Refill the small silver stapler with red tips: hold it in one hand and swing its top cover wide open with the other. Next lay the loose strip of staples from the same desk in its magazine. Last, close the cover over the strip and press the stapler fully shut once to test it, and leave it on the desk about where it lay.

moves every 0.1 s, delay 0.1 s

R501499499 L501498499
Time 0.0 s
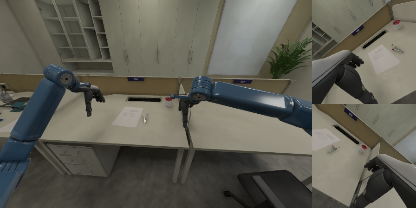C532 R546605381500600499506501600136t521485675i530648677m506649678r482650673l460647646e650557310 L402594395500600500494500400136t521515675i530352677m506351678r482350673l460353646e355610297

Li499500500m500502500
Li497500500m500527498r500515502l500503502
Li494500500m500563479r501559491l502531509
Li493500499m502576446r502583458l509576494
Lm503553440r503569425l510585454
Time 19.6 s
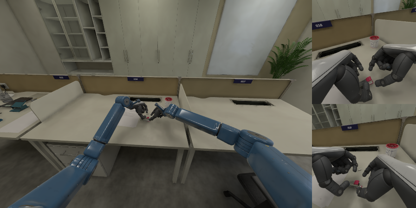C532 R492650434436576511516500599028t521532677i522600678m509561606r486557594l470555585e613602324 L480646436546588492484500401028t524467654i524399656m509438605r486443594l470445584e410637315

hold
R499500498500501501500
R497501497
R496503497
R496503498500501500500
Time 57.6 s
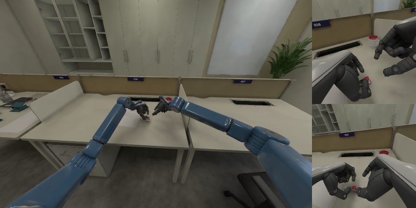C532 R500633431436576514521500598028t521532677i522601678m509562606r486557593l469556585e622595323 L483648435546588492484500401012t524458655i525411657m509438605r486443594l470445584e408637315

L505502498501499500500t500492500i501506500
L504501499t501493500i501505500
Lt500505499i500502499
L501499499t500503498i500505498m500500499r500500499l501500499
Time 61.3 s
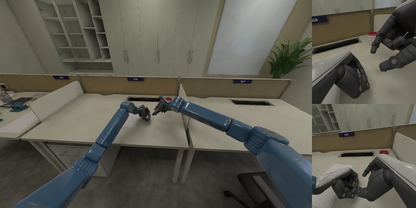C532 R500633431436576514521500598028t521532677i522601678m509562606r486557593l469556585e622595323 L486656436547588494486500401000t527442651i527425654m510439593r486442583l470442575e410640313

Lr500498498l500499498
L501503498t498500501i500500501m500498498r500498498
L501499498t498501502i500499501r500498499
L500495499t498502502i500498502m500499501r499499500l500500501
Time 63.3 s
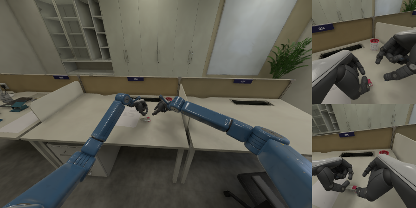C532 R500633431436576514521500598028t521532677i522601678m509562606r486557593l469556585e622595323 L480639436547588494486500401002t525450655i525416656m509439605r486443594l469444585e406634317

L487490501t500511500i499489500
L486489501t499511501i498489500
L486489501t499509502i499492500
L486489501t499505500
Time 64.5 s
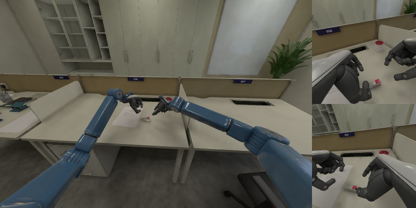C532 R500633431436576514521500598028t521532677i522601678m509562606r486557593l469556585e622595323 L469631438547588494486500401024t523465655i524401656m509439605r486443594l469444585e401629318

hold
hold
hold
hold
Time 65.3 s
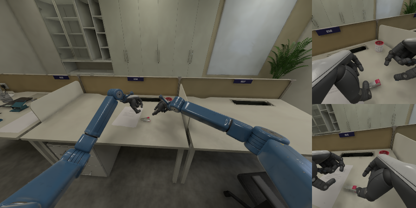C532 R500633431436576514521500598028t521532677i522601678m509562606r486557593l469556585e622595323 L469631438547588494486500401024t523465655i524401656m509439605r486443594l469444585e401629318

done
